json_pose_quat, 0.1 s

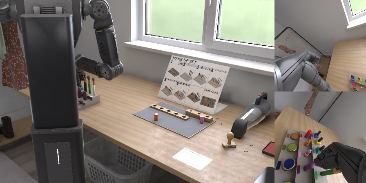R 437 -75 884, 0 0 -100, 100 4 0, 0, tips 13 36 105, 21 43 105, 6 43 106, -8 34 53, -18 33 48. L 546 31 1351, 0 0 -100, -100 0 0, 81, tips 13 10 103, 18 -89 104, 3 -90 105, -11 -90 102, -24 -88 86. Base. Camera -1330 -223 1511, 92 -12 -36, -13 -99 0
{"right": {"position": [0.437, -0.075, 0.884], "rotation": [0.001, -0.693, -0.721, 0.003], "gripper": 0.000, "thumb": [0.013, 0.036, 0.105], "index": [0.021, 0.043, 0.105], "middle": [0.006, 0.043, 0.106], "ring": [-0.008, 0.034, 0.053], "little": [-0.018, 0.033, 0.048]}, "left": {"position": [0.546, 0.031, 1.351], "rotation": [0.000, 0.707, -0.707, -0.001], "gripper": 0.081, "thumb": [0.013, 0.010, 0.103], "index": [0.018, -0.089, 0.104], "middle": [0.003, -0.090, 0.105], "ring": [-0.011, -0.090, 0.102], "little": [-0.024, -0.088, 0.086]}, "base": [0.000, 0.000, 0.000]}

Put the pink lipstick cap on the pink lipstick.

{"right": {"position": [0.427, -0.079, 0.886], "thumb": [0.013, 0.040, 0.104], "index": [0.020, 0.042, 0.105], "middle": [0.006, 0.042, 0.105], "ring": [-0.009, 0.034, 0.052]}}
